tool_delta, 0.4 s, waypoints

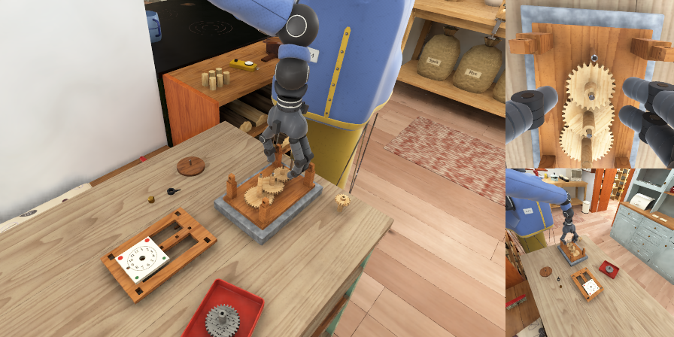R 106 572 689, 2 100 -1, 72 -2 -70, 61, tips 0 -43 176, 15 41 178, -15 41 178. Base. Camera 687, 2 65 76, 100 -4 0

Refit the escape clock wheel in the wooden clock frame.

R500500500500500500587t500454502i500547501m500547501
